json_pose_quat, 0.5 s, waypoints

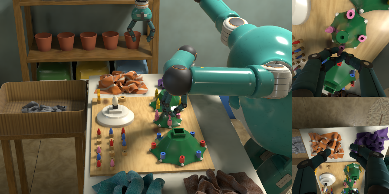R 462 -443 964, 0 0 -100, -100 -1 0, 47, tips 0 -32 145, 12 32 147, -12 31 147. L 385 25 834, 22 13 -97, -94 -21 -25, 0, tips 0 9 144, 12 -11 147, -12 1 142. Base. Camera 631 1543 1714, -9 -88 -47, -100 9 1
{"right": {"position": [0.462, -0.443, 0.964], "rotation": [0.000, 0.710, -0.704, 0.001], "gripper": 0.047, "thumb": [0.000, -0.032, 0.145], "index": [0.012, 0.032, 0.147], "middle": [-0.012, 0.031, 0.147]}, "left": {"position": [0.385, 0.025, 0.834], "rotation": [0.123, -0.777, 0.616, -0.047], "gripper": 0.000, "thumb": [0.000, 0.009, 0.144], "index": [0.012, -0.011, 0.147], "middle": [-0.012, 0.001, 0.142]}, "base": [0.000, 0.000, 0.000]}

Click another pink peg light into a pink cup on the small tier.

{"right": {"position": [0.462, -0.444, 0.964], "middle": [-0.012, 0.031, 0.146]}, "left": {"position": [0.385, 0.025, 0.813], "rotation": [0.123, -0.777, 0.616, -0.048], "thumb": [0.000, -0.005, 0.137], "index": [0.012, 0.009, 0.137], "middle": [-0.012, 0.006, 0.140]}}
